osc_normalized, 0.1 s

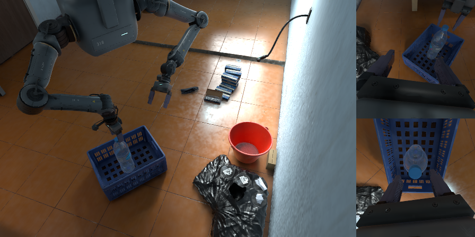R 297 -197 350, 1 0 -100, -99 -11 -1, 64. L 307 74 437, 41 -70 -59, -90 -42 -13, 94. Base. Camera 1194 -385 1398, -56 37 -74, 60 80 -5

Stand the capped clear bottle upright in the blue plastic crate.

[-0.010, -0.001, 0.101, 0.013, -0.061, 0.000, -0.36, 0.000, 0.000, 0.000, 0.000, 0.000, 0.000, -1.00, 0.000, 0.000, 0.000]
